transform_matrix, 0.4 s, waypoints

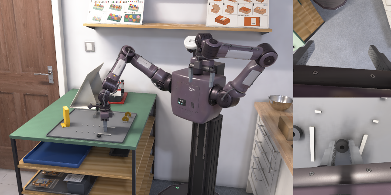R 461 -357 20, 0 0 -100, -65 -76 0, 25. L 259 165 384, 0 0 -100, 0 100 0, 110. Base. Camera 1447 940 779, -68 -66 -33, -70 72 2
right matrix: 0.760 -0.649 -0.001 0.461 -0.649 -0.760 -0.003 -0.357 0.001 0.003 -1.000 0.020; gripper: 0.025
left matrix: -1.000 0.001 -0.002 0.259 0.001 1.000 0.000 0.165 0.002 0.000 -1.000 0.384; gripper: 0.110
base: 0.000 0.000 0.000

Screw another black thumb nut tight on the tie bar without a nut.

right matrix: 0.760 -0.649 -0.001 0.458 -0.649 -0.760 -0.003 -0.360 0.002 0.003 -1.000 0.036; gripper: 0.001
left matrix: -1.000 0.001 -0.002 0.259 0.001 1.000 0.001 0.165 0.002 0.001 -1.000 0.384
